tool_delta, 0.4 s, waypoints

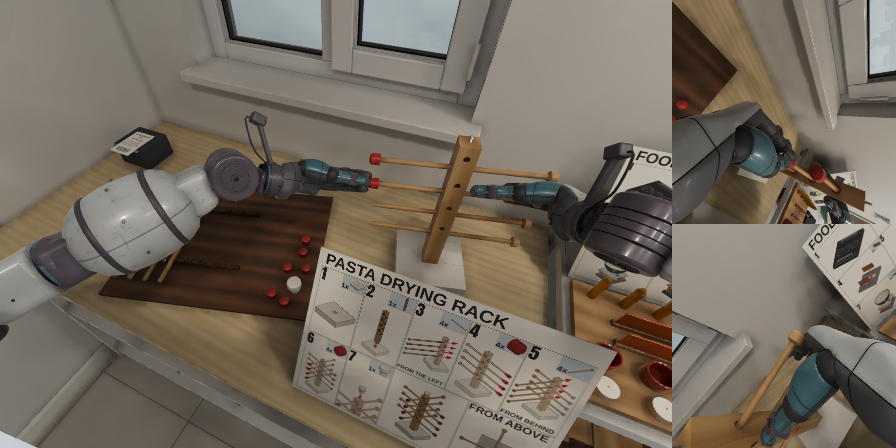R 314 431 476, -66 39 64, 75 45 49, 119, tips 21 -14 152, 30 130 153, 6 137 152. L 51 433 509, 99 0 -17, -12 -70 -70, 0, tips 22 -54 152, 34 -64 155, 9 -62 151. Base. Head 17 48. Camera 686, 0 74 67, 100 0 0

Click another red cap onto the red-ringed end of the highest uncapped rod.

R500490510501501500492t500500500i500500500m500488504 L498502513499500499501t501486494i498508497m500503499 B500500500
